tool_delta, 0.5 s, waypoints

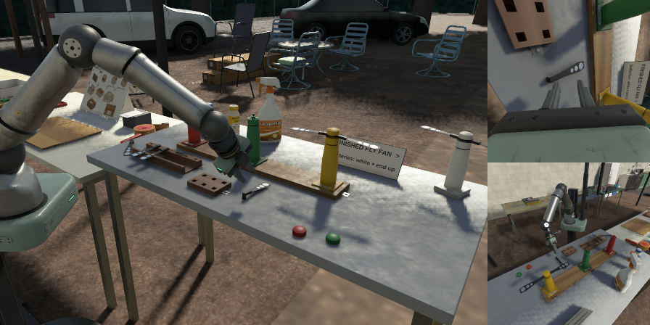R 4 480 987, 36 81 47, 56 -58 58, 32. Base. Camera 566, 0 41 91, 100 0 0

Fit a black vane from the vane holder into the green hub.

R500501506495499432500 B500500500
